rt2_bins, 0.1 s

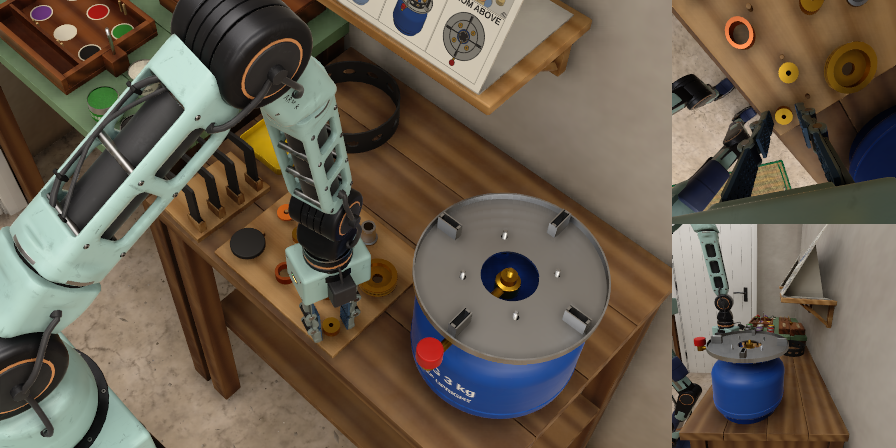R 416 -25 34, 0 0 -100, 95 -31 0, 37. Camera -5 -518 1214, 38 43 -82, 73 -68 -2

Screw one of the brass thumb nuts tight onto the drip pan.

0 128 128 128 128 128 128 254
